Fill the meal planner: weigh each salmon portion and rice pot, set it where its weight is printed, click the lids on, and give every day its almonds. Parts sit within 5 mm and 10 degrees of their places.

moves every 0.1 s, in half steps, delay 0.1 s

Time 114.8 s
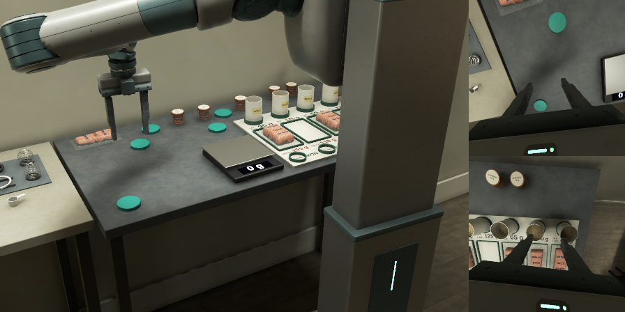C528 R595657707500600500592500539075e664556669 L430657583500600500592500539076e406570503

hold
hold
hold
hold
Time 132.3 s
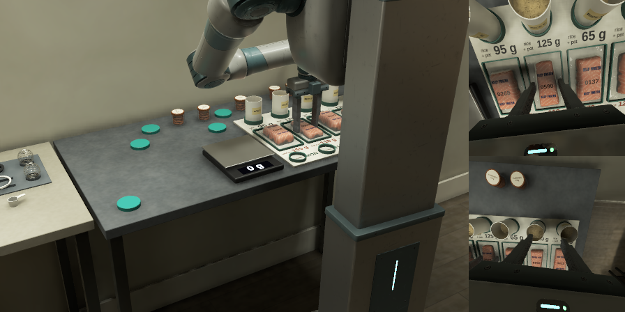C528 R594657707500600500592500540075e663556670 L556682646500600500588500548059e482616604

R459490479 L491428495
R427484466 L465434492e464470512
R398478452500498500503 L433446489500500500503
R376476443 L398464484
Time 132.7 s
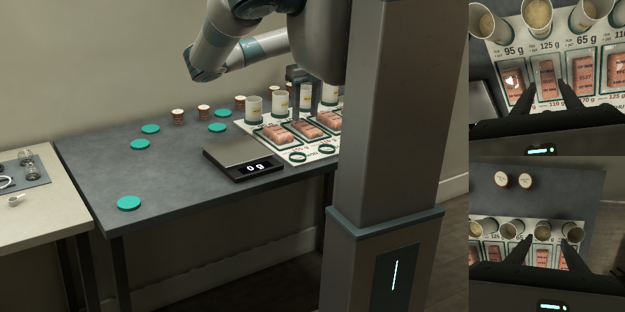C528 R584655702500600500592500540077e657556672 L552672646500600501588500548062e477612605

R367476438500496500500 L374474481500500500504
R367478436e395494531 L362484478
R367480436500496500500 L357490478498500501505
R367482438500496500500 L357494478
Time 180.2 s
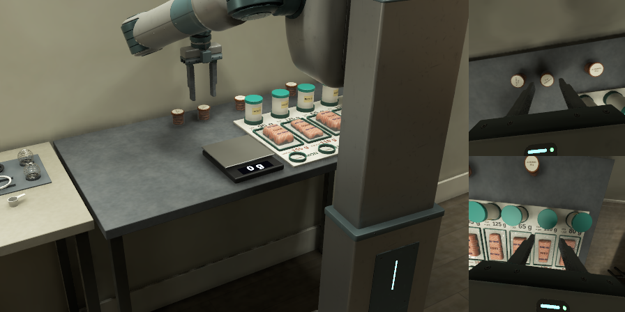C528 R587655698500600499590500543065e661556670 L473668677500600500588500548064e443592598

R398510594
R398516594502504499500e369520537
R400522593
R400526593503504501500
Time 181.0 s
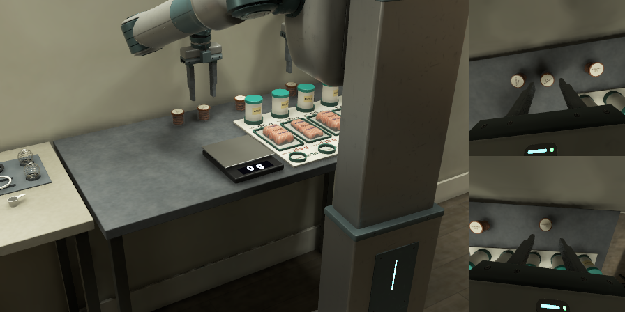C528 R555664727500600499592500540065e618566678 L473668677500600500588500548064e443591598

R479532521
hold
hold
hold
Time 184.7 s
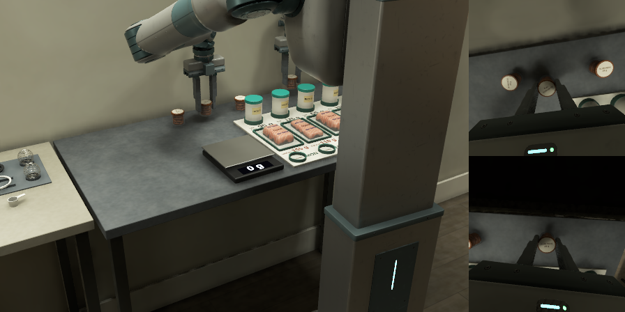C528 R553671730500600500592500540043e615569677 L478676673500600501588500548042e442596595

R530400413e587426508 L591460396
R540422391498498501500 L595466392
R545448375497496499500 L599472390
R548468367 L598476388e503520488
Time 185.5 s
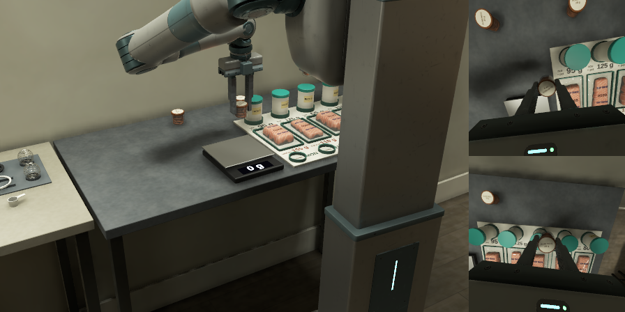C528 R566652695500600501591500542043e646555676 L509666640500600501588500548042e441603588

R546516362497496499500 L598492388
R546520362497496499500 L598496388e544526519
R547524363497496499500 L598500388e548516528
R547528363 L596506389e553506537
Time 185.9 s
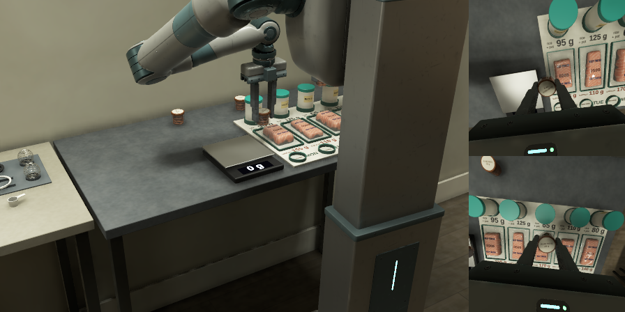C528 R574655673500600501590500544043e654557673 L525665622500600501588500548042e448608590

R546532366498496501500 L594516390e559512537
R546534366 L589524397e563514537
R544538367498496501500 L570532419e552508531
R543540370 L546536443e536510516
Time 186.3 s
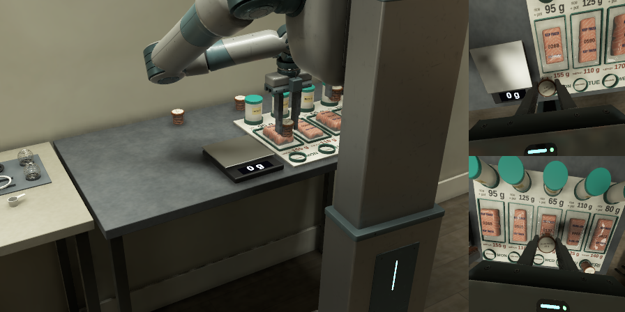C528 R582660652500600500589500546043e659563671 L541668605500600500588500548042e459611596

R540544373 L523528469e518506505
R539548380499498498500
R530546402
R523540430
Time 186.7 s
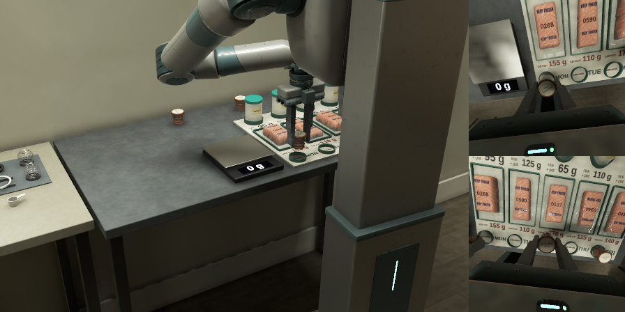C528 R588667634500600500588500547043e659571669 L545673600500600500588500548042e461612597

R512526459
hold
hold
hold
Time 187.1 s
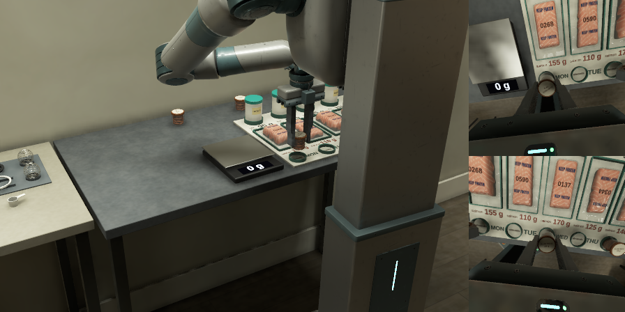C528 R591673625500600500588500547043e659579667 L545673600500600500588500548042e461612597

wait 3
L498500496
R496500497
hold
L498498496
R499498498
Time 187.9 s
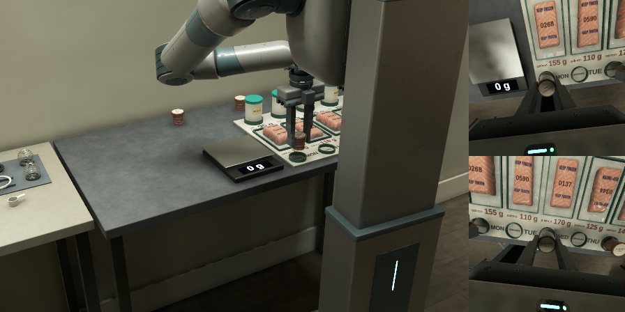C528 R591673625500600500588500547043e659579667 L545673600500600500588500548042e461612597

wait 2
R501510497 L498510496
R501522497 L498522496
R501532497 L500534496
R499534498 L500536496
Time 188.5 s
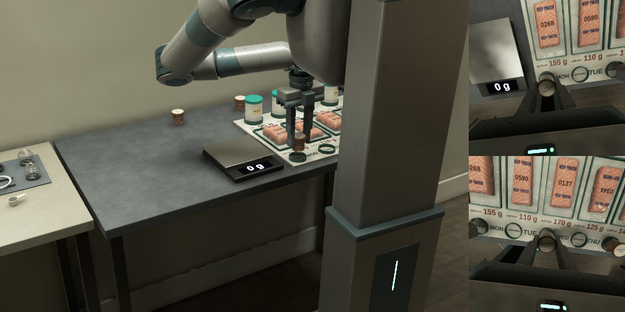C528 R591674625500600500588500547043e659580667 L545674600500600500588500548042e461612596

R499530498 L498532496
R499524498 L499524498
R498514496501500502500 L499514498
R498508496501500502516 L499508498500500500516
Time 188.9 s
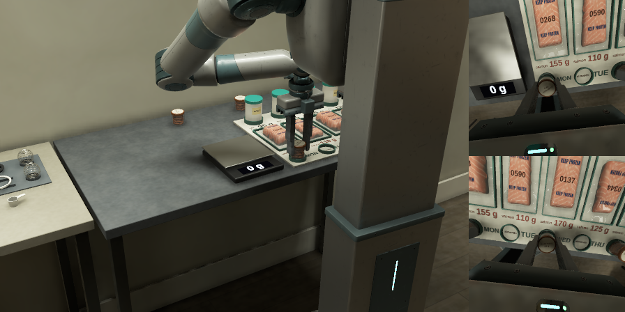C528 R591680625500600500588500548043e659583666 L545680600500600500588500548042e461615594

R501502497 L499502498
hold
hold
hold
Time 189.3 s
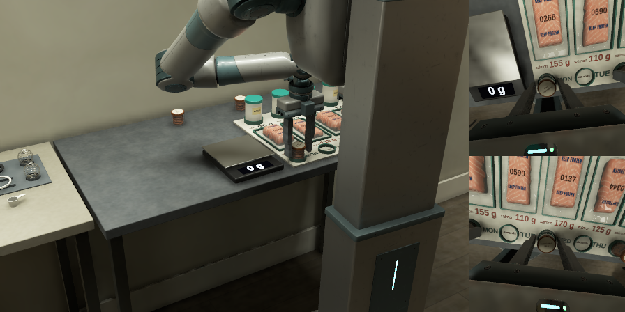C528 R591681625500600500588500548059e659583665 L545681600500600500588500548058e461615594

hold
R498494496 L498496496
R498480496 L498480496
R497462499 L499460498
R491446504e492464515 L499440498e500472524
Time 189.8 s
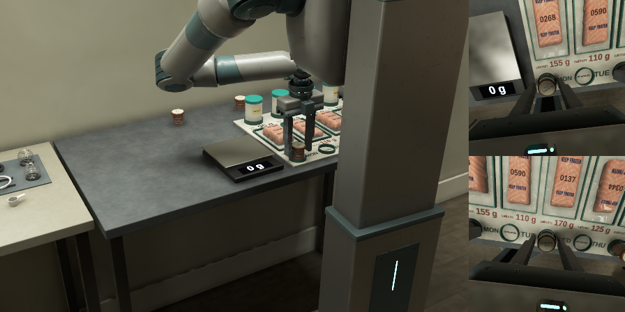C528 R591679625500600500588500547059e659583665 L545679599500600500588500548058e461615594

R482438513 L495430503
R458438533 L474434516
R434440553 L450446534
R413446569 L422462556
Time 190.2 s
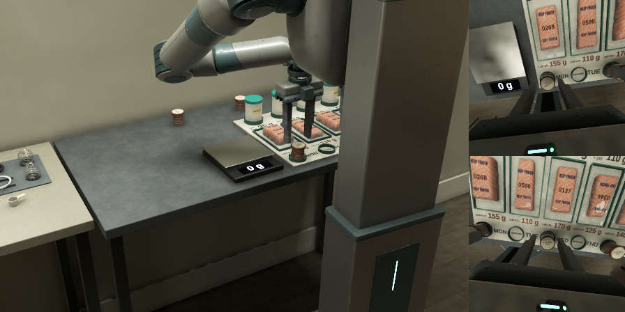C528 R588670628499600500588501547059e658577668 L543669601500600500588500548058e460610597

R402452579499500498503 L402472570500500500503
R398458583 L391482579
R396464584e420458531 L389488583e412436468
R396468584e420462526 L389492583e420440466
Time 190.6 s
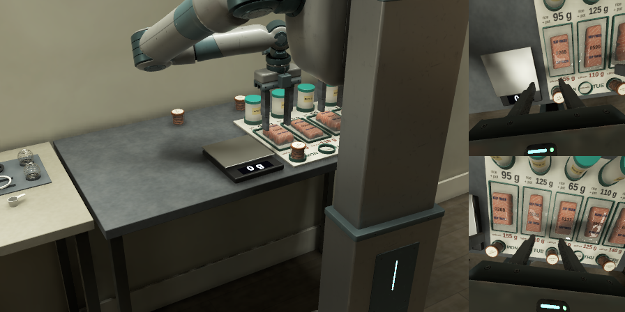C528 R572663641500600500588500547062e646569674 L528665613500600499588500547061e447601595

R397470586 L389496583e429444467
R397474586 L387498584e437452465
R395478587503500501503 L388500585502500499503e447458467
R395482587 L388500585e456462472
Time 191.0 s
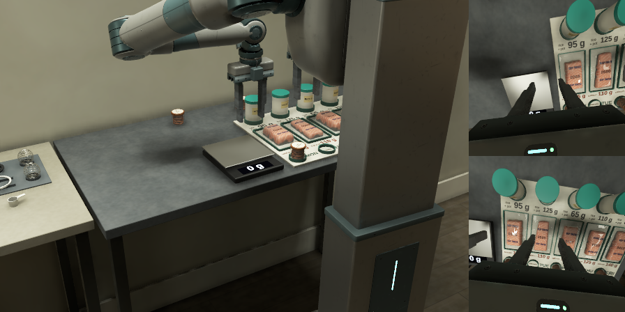C528 R552658658501600499588500547063e630563678 L507665628500600499588500547063e433590588

R393484587 L387502584e465466477
R396488588 L387504584e473470484
R396490588501500502500 L389502585
R396496588 L389504585
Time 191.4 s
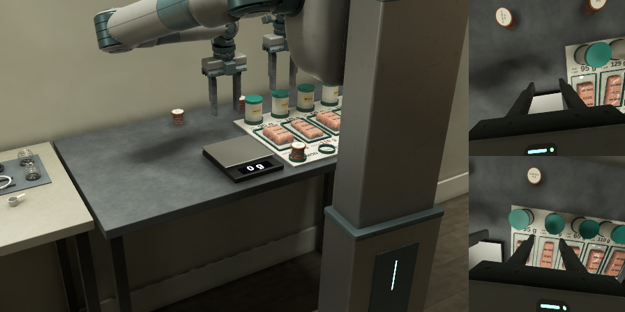C528 R535656672501600500588500548065e615562679 L488665642501600499588500547064e427585584

R396500588 L389504585
R396508588 L389506583
R399518587 L389506583
R406536582 L390508582e514488525
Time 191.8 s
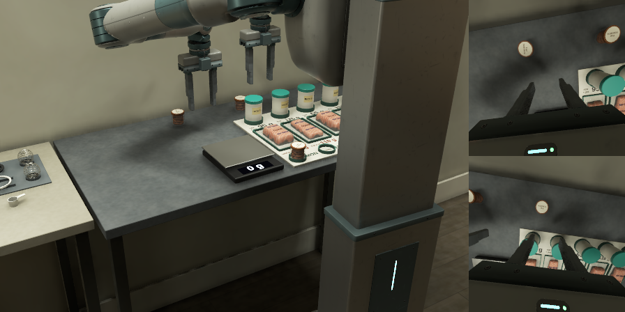C528 R517657687501600499588500548065e597564676 L469667656501600499588499547064e426582584

R417550572 L398508579e519488531
R440556552 L414506567
R466554531 L437502549
R487536515 L463500528
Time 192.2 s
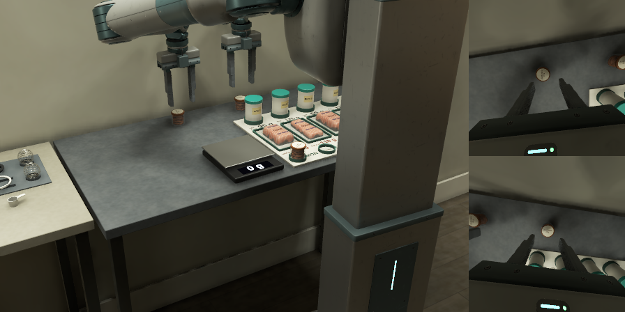C528 R505666697500600499588500548065e582571671 L454668668501600499588499547064e428581588

hold
hold
hold
R504500498
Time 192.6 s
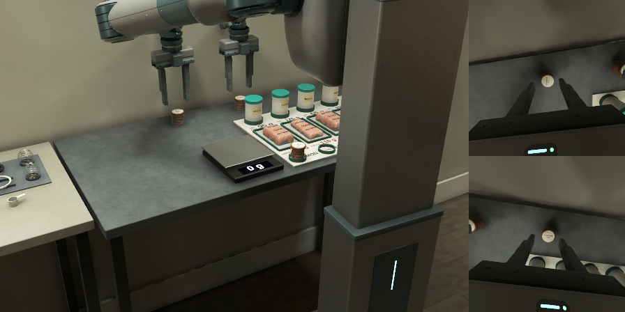C528 R504668697500600500588500548065e581573670 L451668669501600500588499547064e429581589

hold
hold
hold
R505498497 L506496499
R508498498
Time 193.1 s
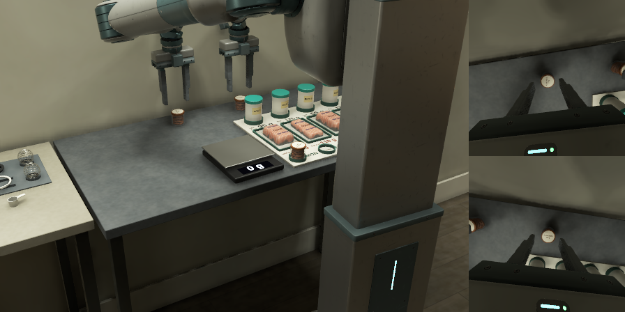C528 R504668697500600500588500548065e581573670 L451668669501600500588499547064e429581589

L506496499
hold
L504498498
hold
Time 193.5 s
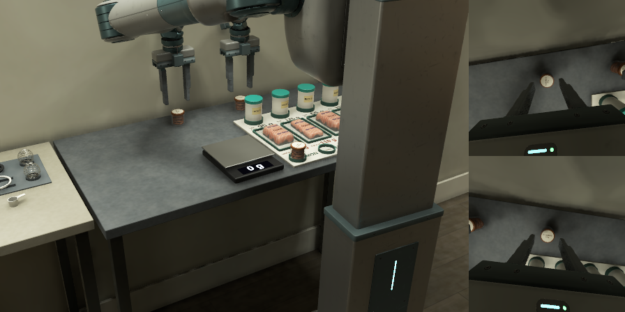C528 R505668697500600500588500548065e581573670 L452668670501600500588499547064e429581589

hold
R502510499 L503512496
R504528498 L503528496
R504554500 L505554496
R504570500 L505570496
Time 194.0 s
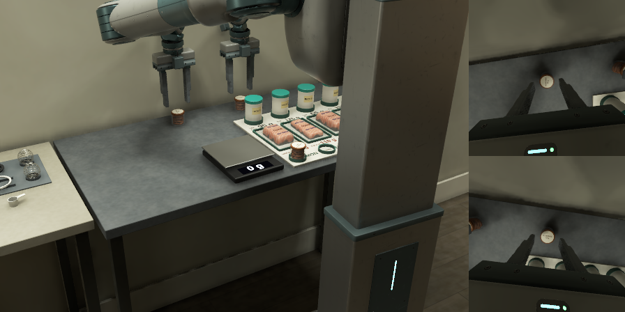C528 R505671697500600500588500548065e581574669 L452671669501600500588499547064e430582589

R504568500 L502570495
R504556498 L503556496501500502500
R502532499 L503532496
hold
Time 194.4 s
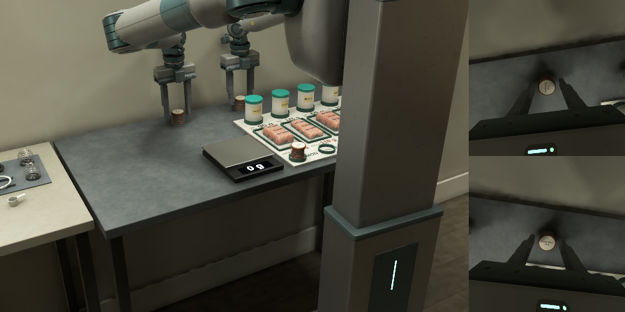C528 R505683698500600500588500548065e578582666 L452683669500600500588500547064e433589590

hold
hold
R504498498500500500470 L502498499500500500470
hold
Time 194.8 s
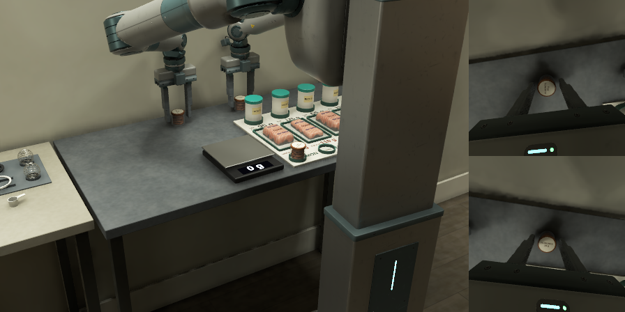C528 R505683698500600500588500548065e577582665 L452683669500600500588500547047e433589589

hold
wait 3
R501494497 L504496498
R501478497 L504482498
R503456496 L508466494
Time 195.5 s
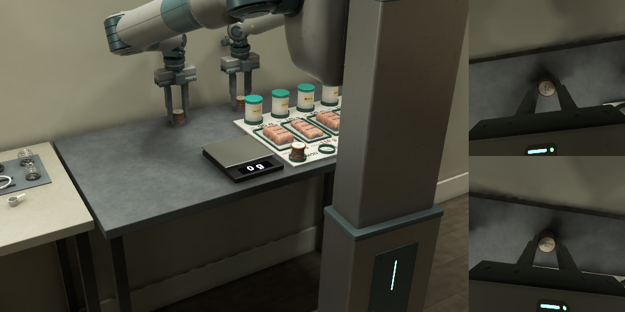C528 R505683698500600500588500548043e577582666 L452683669500600500588500547042e433589590

R507420497 L530452484e488476499
R514394491 L558446468
R531380481 L589450454
R555384468 L610456442
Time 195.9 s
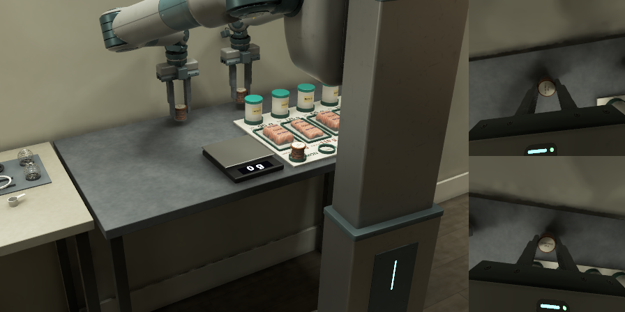C528 R506671697500600500588500548043e584572671 L458676666500600501588500547042e430585588

R582404453 L623462438
R604426443 L629468436e510504511
R617450434 L632472434e517506518
R624466431 L632476434
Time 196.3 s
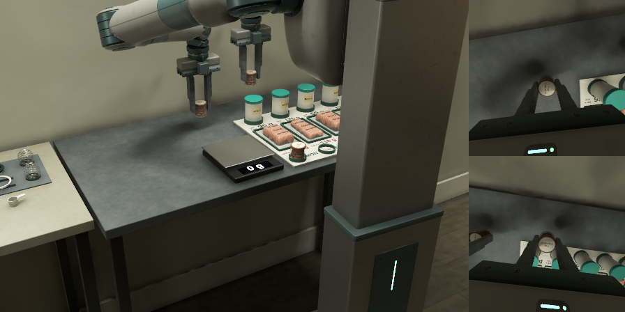C528 R518655690499600501588500548043e602562677 L477671657500600501588500548042e430585588

R627480427 L630478433
R628490425e619484504 L629482431
R628498425e614490498 L630484433
R628506425e611494492 L629488431
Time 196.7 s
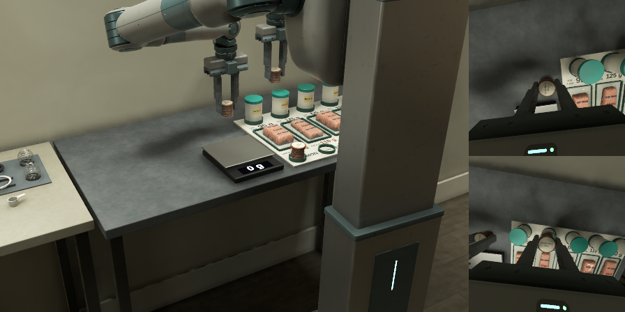C528 R539652679499600501588500548043e623559679 L499667646500600501588500548042e435588592

R626512426 L632488432
R625516426 L630490433
R624520425 L630492433
R622520426 L630496433e586534546
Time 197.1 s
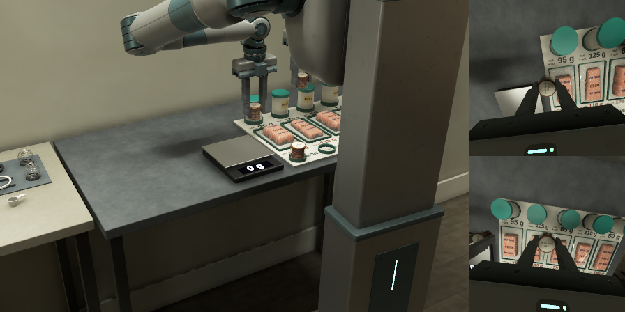C528 R559654668500600500588500548043e642559676 L520666636500600500588500548042e446594599

R622524426 L629498431e592534545
R621526428 L629498431
R621530428 L629502431
R621532428 L627508432
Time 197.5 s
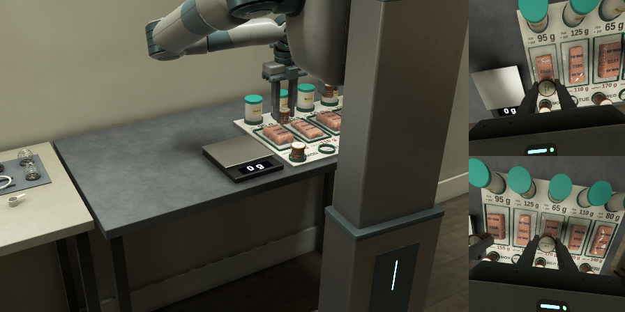C528 R580658657500600500588500548043e660562670 L542665625500600500588500547042e462600606

R618536427e602514444 L625516433
R617538428 L618524436
R613542430 L594530450
R606544435 L564534466
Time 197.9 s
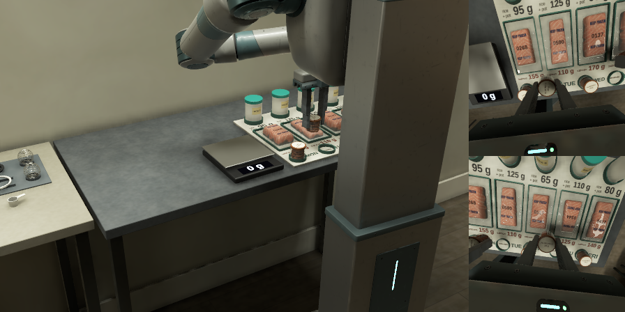C528 R600664646500600500588500548043e678565660 L562669615500600500588500547042e480608609

R586544447 L533526480
R561538461
R533524476
R515512489
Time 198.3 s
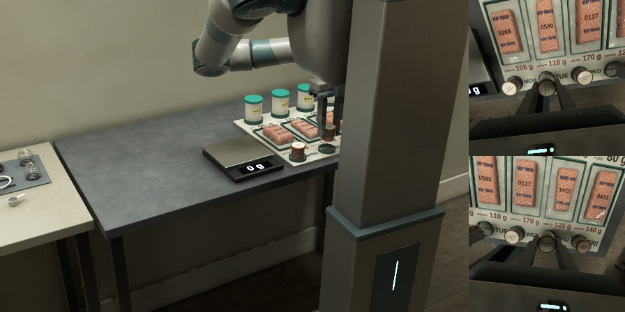C528 R613672638500600500588500548043e688567652 L569673612500600500588500548042e484611609

hold
hold
hold
hold
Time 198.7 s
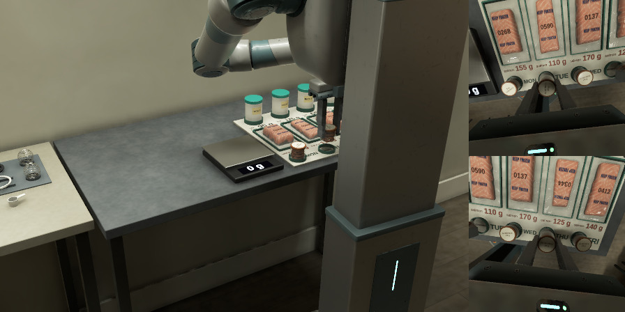C528 R615673637500600500588500548043e689567651 L569673612500600500588500547042e484611609

hold
L498498496
R496496495 L496498495
hold
R496498495
hold
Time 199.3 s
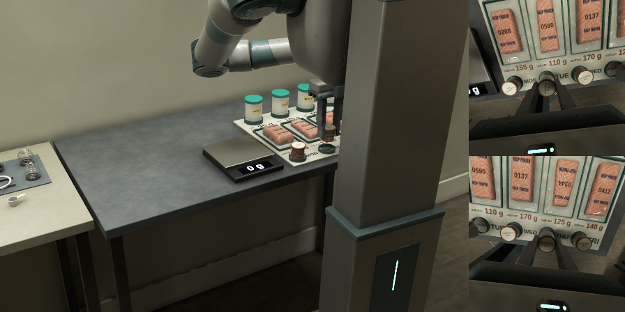C528 R614673637500600500588500548043e688567652 L568673612500600500588500547042e484611608

hold
hold
R499510498 L499510498e500498500
R500522500 L499524498e498504496
R500532500 L499534498e499508494
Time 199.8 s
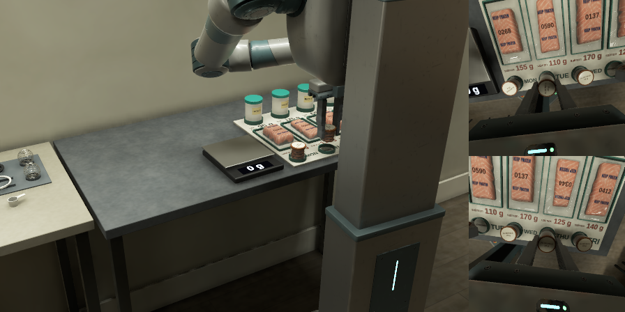C528 R614674637500600500588500548043e688568652 L568674612500600500588500547042e484611608

R500536500 L498536496
R499530498 L498532496
R498524496 L498526496
R498514496
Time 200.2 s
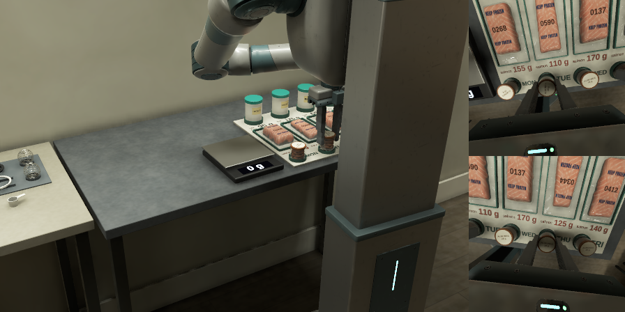C528 R614679638500600500588500548043e686570653 L568679612500600500588500547042e484612607

R498506496500500500515 L499506498500500500516
hold
hold
hold
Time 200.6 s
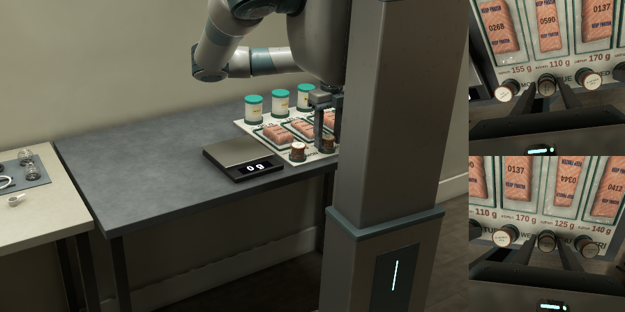C528 R614681637500600499588500548058e686571653 L568681612500600500588500547058e484613606

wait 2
R501496497 L498494496
R499484498 L498478496
R499466498 L499456498
R498438505e515466495 L499422498
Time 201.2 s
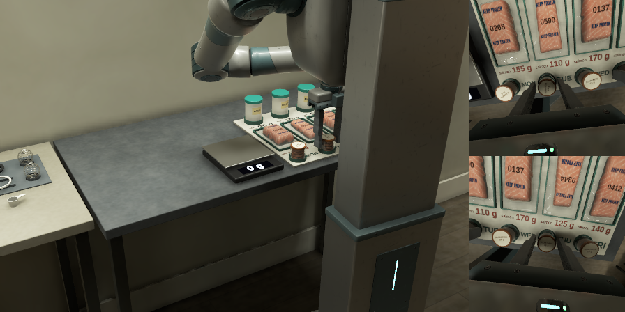C528 R614679638500600499588500548058e686570652 L568678612500600500588500547058e483612607

R497414512503500501517e521450493 L499392498500500500518e504448538
R498398525 L499370498e506412559
R496390535500500500500 L499366498e505388568
R497392546 L498384496e504394560
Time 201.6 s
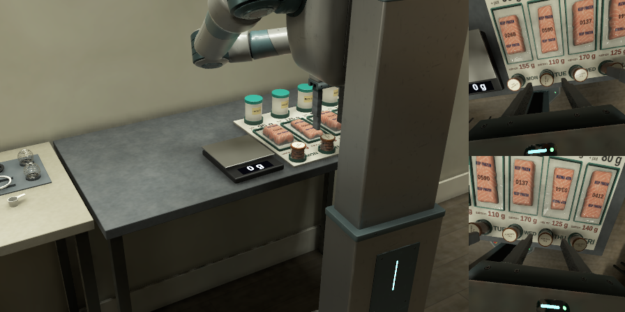C528 R614664641500600500588500548075e691562651 L568659612500600500588500547076e484601615

R494400549 L498412496e506410546
R495418542 L500448496e504444527
R495440531 L500474496e502468514
R498464519
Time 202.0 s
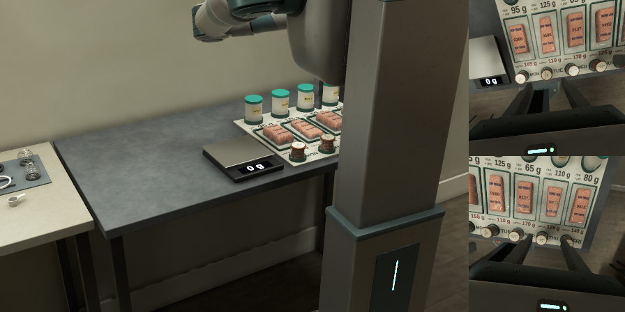C528 R613650649500600500588500548075e693554649 L568648612500600500588500547076e484589621

hold
hold
hold
hold
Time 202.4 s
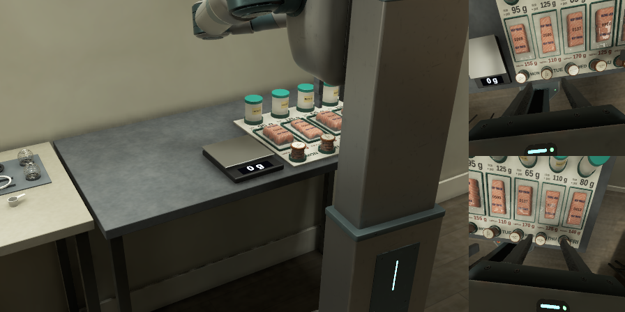C528 R613648650500600500588500548075e693553649 L568648612500600500588500547076e485589621

hold
hold
hold
hold
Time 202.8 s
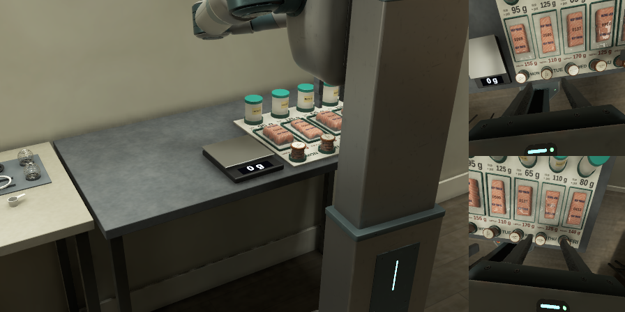C528 R613648650500600500588500548075e693553649 L568648612500600500588500547076e485589621

hold
hold
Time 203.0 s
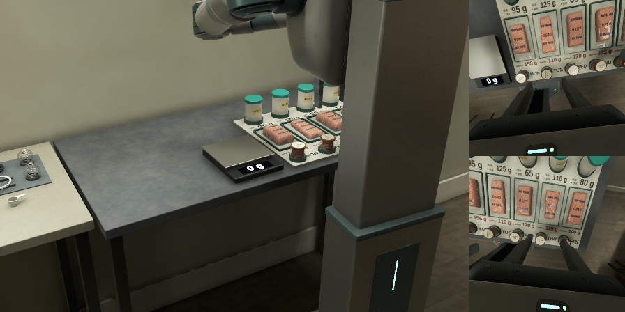C528 R613648650500600500588500548075e693553649 L568648612500600500588500547076e485589621

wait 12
L498498496
done
